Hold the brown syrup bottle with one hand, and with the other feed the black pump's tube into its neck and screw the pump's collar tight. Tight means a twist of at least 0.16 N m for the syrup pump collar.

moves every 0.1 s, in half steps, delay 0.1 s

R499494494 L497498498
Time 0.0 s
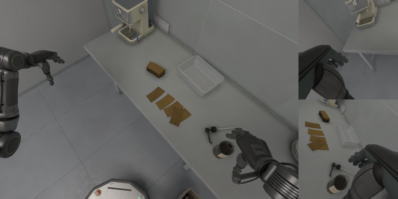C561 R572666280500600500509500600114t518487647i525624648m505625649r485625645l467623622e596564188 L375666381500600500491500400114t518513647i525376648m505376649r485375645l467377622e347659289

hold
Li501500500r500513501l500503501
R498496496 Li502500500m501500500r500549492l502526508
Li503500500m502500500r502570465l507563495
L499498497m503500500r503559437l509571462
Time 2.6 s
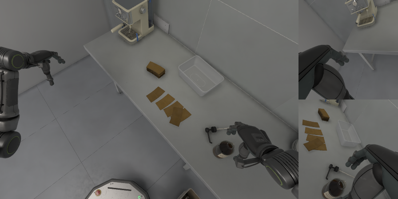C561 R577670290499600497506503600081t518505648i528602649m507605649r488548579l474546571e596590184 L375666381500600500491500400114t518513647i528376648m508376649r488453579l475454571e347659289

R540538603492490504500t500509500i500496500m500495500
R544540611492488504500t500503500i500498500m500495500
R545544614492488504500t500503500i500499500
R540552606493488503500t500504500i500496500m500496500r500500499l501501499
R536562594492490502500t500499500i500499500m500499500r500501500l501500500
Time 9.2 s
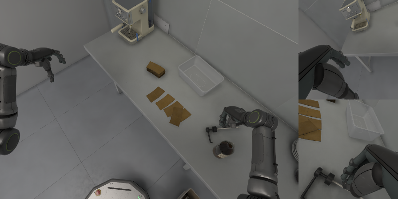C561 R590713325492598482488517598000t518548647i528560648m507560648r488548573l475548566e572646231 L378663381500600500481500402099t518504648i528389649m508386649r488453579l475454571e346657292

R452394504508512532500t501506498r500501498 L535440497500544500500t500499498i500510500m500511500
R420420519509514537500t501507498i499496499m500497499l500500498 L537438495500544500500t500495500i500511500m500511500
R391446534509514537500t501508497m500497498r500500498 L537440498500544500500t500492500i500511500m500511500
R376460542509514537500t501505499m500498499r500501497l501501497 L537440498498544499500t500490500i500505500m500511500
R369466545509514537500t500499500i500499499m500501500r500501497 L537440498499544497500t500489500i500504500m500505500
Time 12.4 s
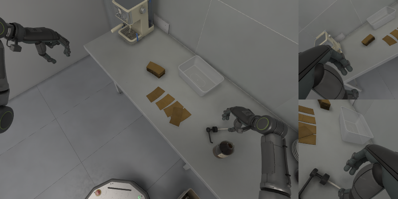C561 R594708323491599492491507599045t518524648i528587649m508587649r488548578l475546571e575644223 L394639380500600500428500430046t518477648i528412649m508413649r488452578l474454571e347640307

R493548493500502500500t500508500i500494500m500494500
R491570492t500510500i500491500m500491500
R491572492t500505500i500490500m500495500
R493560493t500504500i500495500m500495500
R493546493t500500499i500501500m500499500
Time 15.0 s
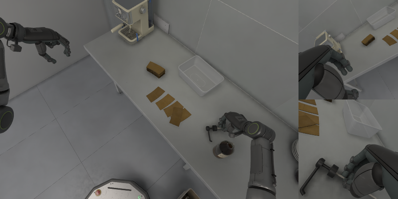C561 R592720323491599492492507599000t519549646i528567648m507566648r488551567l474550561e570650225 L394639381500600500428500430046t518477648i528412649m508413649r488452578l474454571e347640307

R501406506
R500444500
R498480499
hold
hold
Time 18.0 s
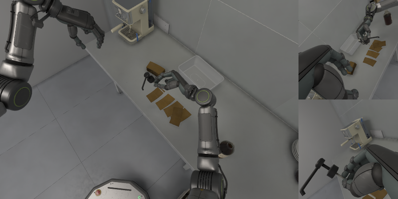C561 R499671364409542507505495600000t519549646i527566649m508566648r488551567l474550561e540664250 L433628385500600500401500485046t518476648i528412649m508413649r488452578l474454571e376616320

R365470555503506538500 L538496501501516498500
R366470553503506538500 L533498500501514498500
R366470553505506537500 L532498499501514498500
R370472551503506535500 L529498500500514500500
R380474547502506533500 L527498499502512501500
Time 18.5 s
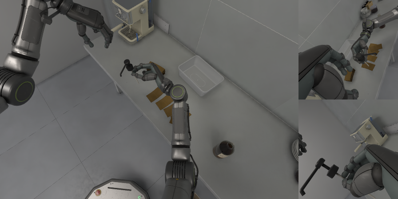C561 R472665376402515511510495599000t519549646i527566649m508566648r488551567l474550561e519668259 L441628386500600500400500497046t518476648i528412649m508413649r488452578l474454571e383610321

R393478542502504530500 L524496499502510501500
R410482534502504526500 L520498499501508498500
R430484526501504520500m499492496 L517496499501508498500
R454488515 L511498498
R477492506501502506500
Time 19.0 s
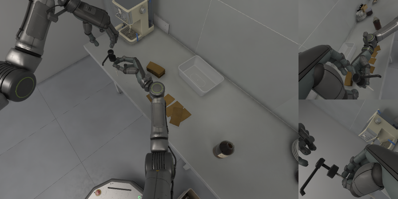C561 R451660385401494514514495599000t519549646i527566649m507566648r488551567l474550561e501667267 L446628387500600500400500504046t518476648i528412649m508413649r488452578l474454571e387604322

hold
hold
hold
hold
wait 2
L496496492
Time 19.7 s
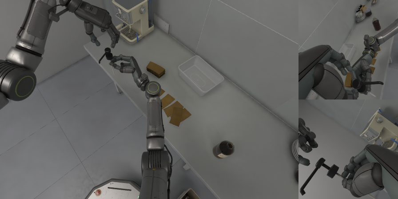C561 R448659386401492515515495599000t519549646i527566649m507566648r488551567l474550561e499667268 L447628387500600500400500505046t518476648i528412649m508413649r488452578l474454571e388603322

hold
hold
hold
hold
L501518496501498506500t500498500i500502500m500502500
L502538497503496509500t500497500i500501500m500501500
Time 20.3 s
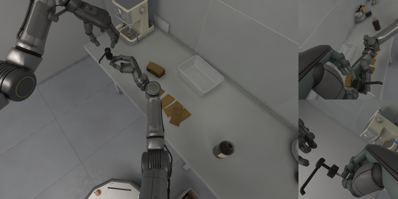C561 R448659386401492515515495599000t519549646i527566649m507566648r488551567l474550561e499667268 L447627386500600500400500505046t518476648i528412649m508413649r488452578l474454571e387604322

L504558498502494511500t500488498i500505499m500506498r500500498l501499498
L501562498t499499500i500502500m500502500r500500501l501500500
L498560499t500494500i500503500m500503500r500501500
L495554497t501487497i499507499m500507499r500500497l500500498
L496542495502500501500t500503501i500499501m500499501r500500501l500500501
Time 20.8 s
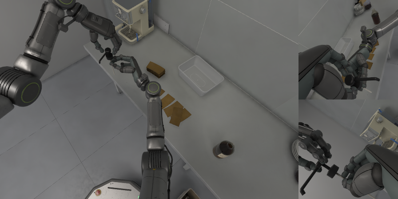C561 R448659386401492515515495599000t519549646i527566649m507566648r488551567l474550561e499667268 L447639387495600501400495502034t518469647i528417649m508417648r488452578l475454570e389609320

L496532495i500497501l500500501
L498518496m500495501
Lt500505501
Rt501515494m500493497 Lt500503500
hold
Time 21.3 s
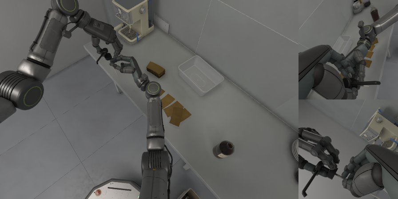C561 R449659386401492515515496599000t518549646i527566648m507565648r488551567l474550561e499667268 L447644387494600502400494502039t518473648i528415649m508416649r488452579l475454571e389612318

hold
hold
L496504495i500504500m500503500
L496504495499498497500i500506500m500505500
Li500506500
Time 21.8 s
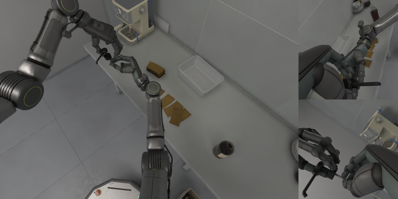C561 R448659386401492515515495599000t518549646i527566648m507566648r488551567l474550561e499667268 L447644387494600502400494502039t518474648i528417650m508417649r488452579l475454571e390612318

Li500506500m500505500
L498504496500500500500i500505500m500505500
Lt500499500i500501499m500499500
Lt501493499i500502499m500501499r500500498l500500499
Lr500500497l500500498
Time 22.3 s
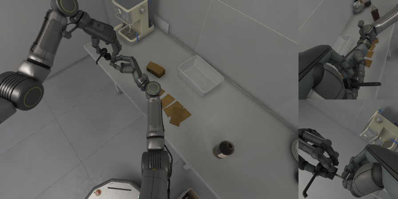C561 R449659386401492515515495599000t518549646i527565648m507566648r488551567l474550561e499667268 L447644387494600502400494502033t518474648i528424649m508422649r488452579l475454571e389613318

Li500502499r500500497l501499497
Lt500494500i500503500m500502500r500499497l501499498
Lt500493499m500503499l501499498
Lt500492499i500503500r500499498
Rt503516494m500494498 Lt501490498i500503499m500504499r500500498l500500498
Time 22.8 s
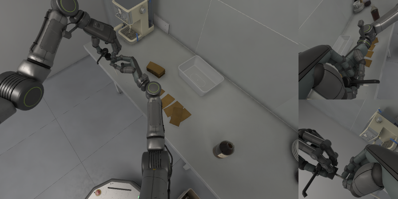C561 R449659386401492515515496599000t517549646i527565648m507566648r488551567l474550561e499667268 L447644387494600502400494502025t518469647i528428649m508426648r488451575l475452567e389613318

Lt501490499i499504499
Lt501490498
Lt500495499i500498500m500498500r500500501l500500501
Lt500502500i501490500m500491501r500500502l500500502
Lt500507501i500487501m500487502r500502504l500500503
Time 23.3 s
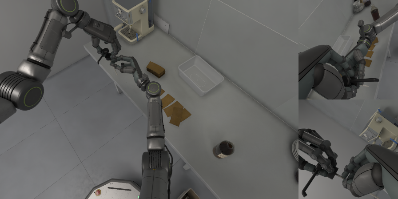C561 R449659386401492515515496599000t518549646i527565648m508566648r488551567l474550561e499667268 L447644387494600502400494502023t518468647i528427648m508426647r488452574l474452566e389613318

Lt500507501i500488501r500501503
R495494497 Lt500505501r500500503l500500502
Rt504516494m499492497 Lm500498500
Lt499502501l500501501
L496504495499500497500
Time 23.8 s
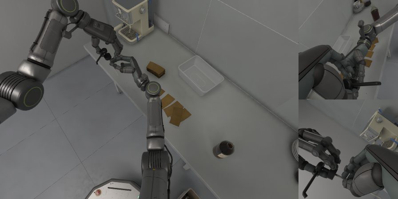C561 R448659386401492515515495599000t518550646i527565648m507566648r488551567l474550561e499667268 L447644387494600502400494502044t518475648i528414649m508414649r489452578l474452570e389613318

L491506496498500489500l501501501
L487508498494500479500
L481510499493500474500t500499500
L483510501494500472500t500498500
L487510498494500479500
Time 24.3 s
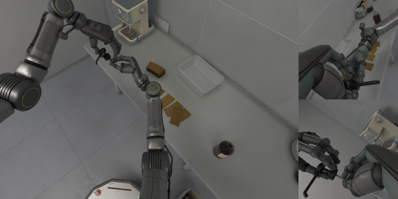C561 R449659386401492515515495599000t518550646i527564648m507565648r488551567l474550561e499667268 L446645387502600500400502502046t517477648i528414649m508414649r489452578l475454571e386615318

L492508497t501497500
hold
L502504494499500497500t501496500
hold
Lt501496500
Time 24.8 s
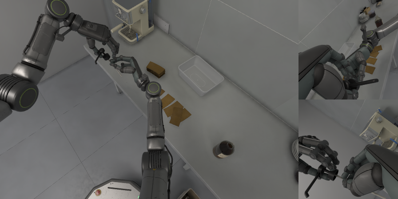C561 R449660386401492515515495599000t518550646i527563647m507565648r488551567l474550561e499667267 L444646388510599498401510502045t517477648i528414649m508414649r489452578l475454571e382616319

Lt501496500
L499500494t501495500
L496496495
L492494497498500492500
L487496501494500484500t501496499
L482500502491500475500t501496499
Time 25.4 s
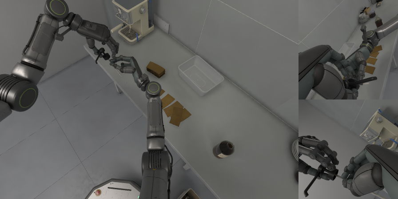C561 R449659386401492515515495599000t518550646i527563647m507565648r488551567l474550561e499667268 L444645388511599498401511502043t518475648i528414649m508414649r489452578l475454571e382616319

L479502503488500471500
L479502503488500468500
L479502503488500468500
Rt502516494i499494499 L483502501489500473500t501499500
Ri499494498
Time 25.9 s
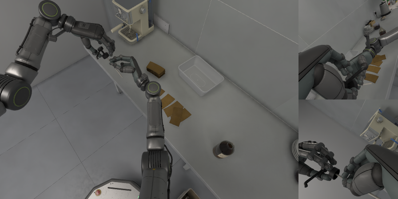C561 R448659386401492514515495599000t520551646i527563647m507564648r488551567l474550561e499667268 L441645389529595491404529501041t518473647i528414649m508414649r489452578l475454571e375617320

Rt500512495i499494498m500495498 Lt500501501
Rt499507497i499495498 L498496496499500497500t499502501
Rt498504499i500496499m500497499 Lt499502500
hold
Rt499505498 L501494496t500502500i500499500m500499500
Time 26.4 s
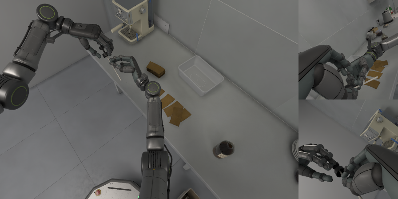C561 R448659386401492515515495599000t520552646i528564648m507562648r488551567l474550561e499667268 L440645389536593488407536500042t518474648i528414649m508414649r489452578l475454571e373617320

Rt499504498i499497499 L501480496
L501462498
L492434502
R503496495 L481414507
R513496492500498500500 L470400509
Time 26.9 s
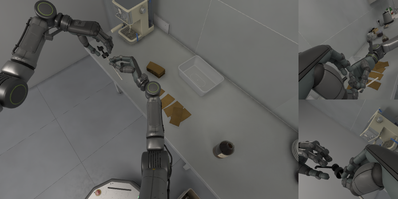C561 R448659387401492515515495599000t520550646i528563648m507562648r488551567l474550561e499667268 L440642389536593488407536500045t518475648i528413649m508413649r489452578l475454571e373614321

R526496486500496500500 L468404508
R546498478500492500500 L486434503493496500500
R566498469500490500500 L511468498487490501500
R585498463500488500500 L536496493479482503500
R598498457500486500500t499506498 L553508489473476504500
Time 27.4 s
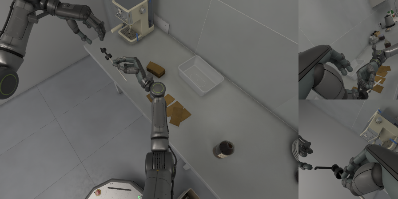C561 R454659384401492511512496599000t520550646i528563648m507562648r488551567l474550561e504667266 L436625392536592486407536497045t518476648i528413649m508413649r489452578l475454571e371606324

R605496454500486500500t499508498i499496499m500497499 L561512488468472505500
R606496453502484501500t499510496i499495498m500496498 L562514486466472504500
R606496453502484501500t499512496i499494498m500495498 L562516486466472504500
R606498453500484500500t500513494i499493497m500494497 L562516483467472502500
R603496453500484500500t500515494m500493497 L560518482467472502500
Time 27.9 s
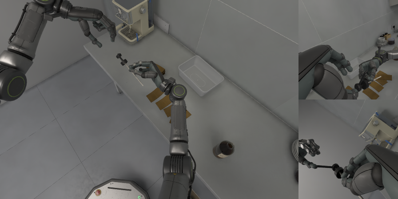C561 R475659375400492502502496600000t520551646i528563648m507562648r488551567l474550561e521665263 L448627389537589472408529473045t518476648i528413649m508413649r489452578l475454571e377607323

R602496455500484500500t499513495m500494497 L559518479467472502500
R596496456500484500500t499514494i498493497 L559520479466472501500
R590496459500486500500m499494497 L560520478467470500500
R580496462500488500500t499515494 L562522476467470500500
R570496467502490501500 L561524473467470500500
